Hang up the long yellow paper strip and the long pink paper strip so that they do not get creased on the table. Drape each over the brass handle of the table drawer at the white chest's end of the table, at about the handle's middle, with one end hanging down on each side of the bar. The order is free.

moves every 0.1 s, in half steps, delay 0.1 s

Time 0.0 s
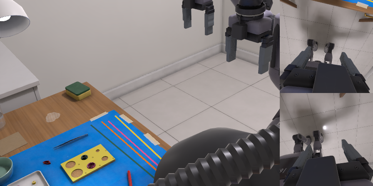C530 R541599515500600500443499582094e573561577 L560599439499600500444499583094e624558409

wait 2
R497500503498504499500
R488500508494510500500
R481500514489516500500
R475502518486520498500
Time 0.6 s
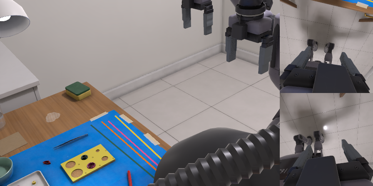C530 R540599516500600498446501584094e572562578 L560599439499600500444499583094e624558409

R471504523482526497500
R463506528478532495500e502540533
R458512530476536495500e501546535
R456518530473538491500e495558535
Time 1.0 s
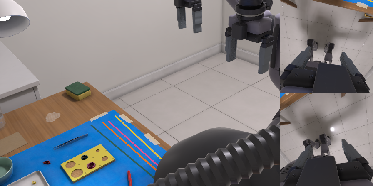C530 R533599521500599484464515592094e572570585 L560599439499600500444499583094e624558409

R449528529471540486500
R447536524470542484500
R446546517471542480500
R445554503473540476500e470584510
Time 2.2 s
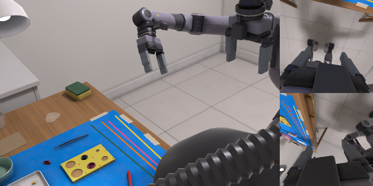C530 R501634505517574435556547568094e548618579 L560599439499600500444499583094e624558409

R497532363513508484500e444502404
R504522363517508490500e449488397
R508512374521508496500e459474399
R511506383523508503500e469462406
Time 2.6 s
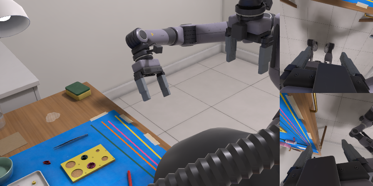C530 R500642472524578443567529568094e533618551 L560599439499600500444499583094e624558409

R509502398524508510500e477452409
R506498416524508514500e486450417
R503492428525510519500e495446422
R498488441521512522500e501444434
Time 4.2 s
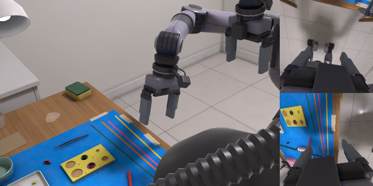C530 R497631435477595480572531562094e535588513 L560599439499600500444499583094e624558409

R481546488502500501460
R476562484500500500460
R476566484
R480562485499500502460
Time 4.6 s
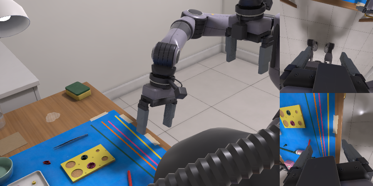C530 R494640433477595480572530562089e535592509 L560599439499600500444499583094e624558409

R484554487499500502460
R490536494500500500467
R494522498
R498510499
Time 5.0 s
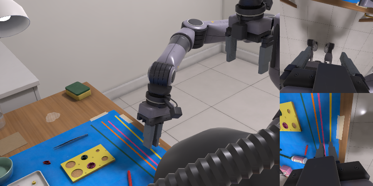C530 R490651430477595480572531562016e535599506 L560599439499600500444499583094e624558409

R500504500
hold
hold
R498500499
R495504496
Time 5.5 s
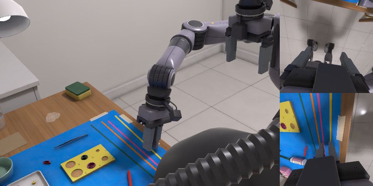C530 R490653430476595480572531562016e535600505 L560599439499600500444499583094e624558409

R493506495
R491506494
R493506495
R497508497
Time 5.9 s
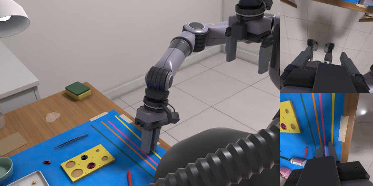C530 R488654429477595480572531562016e536601503 L560599439499600500444499583094e624558409

R498508499
R500508500
R500510500
R500500500
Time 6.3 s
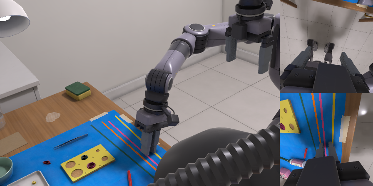C530 R488655429476595480572531562016e536602503 L560599439499600500444499583094e624558409

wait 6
R500504500
R500508500
R498512506
R494512510
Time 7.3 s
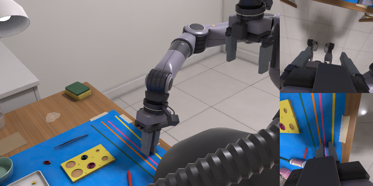C530 R488655429476595480572531562016e536602503 L560599439499600500444499583094e624558409

R487512523500500500500
R481512531
R476512542
R476512549
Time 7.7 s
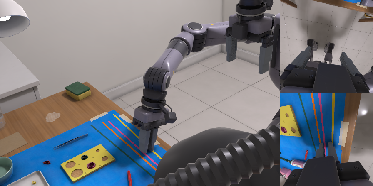C530 R486655433476595479572532562016e534602508 L560599439499600500444499583094e624558409

R476510555
R475510557
R477512556
R480510548
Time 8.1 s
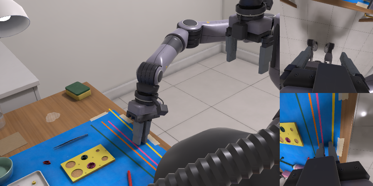C530 R481655443476595479572532562016e532601515 L560599439499600500444499583094e624558409

R484510539
R488510530
R492510520
hold
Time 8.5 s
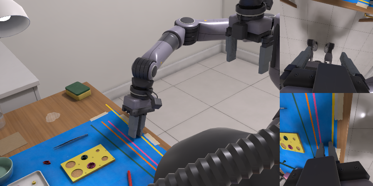C530 R478655450476595479572532562016e531602522 L560599439499600500444499583094e624558409

hold
R500502500500500500500
R499500502503502497500
R500500506507504494500
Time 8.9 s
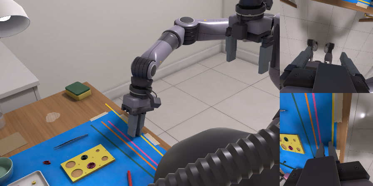C530 R478655451476595479572531562016e531602523 L560599439499600500444499583094e624558409

R503500508512508487500
R505498509517512479500
R508500507521516476500
R510504508521516476500
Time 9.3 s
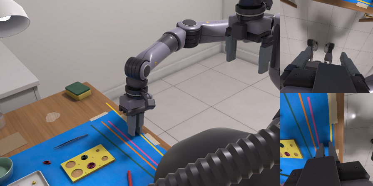C530 R479655453487599490579516559016e532602515 L560599439499600500444499583094e624558409

R509506506516512481500
R505502504510508487500
R503500503
hold
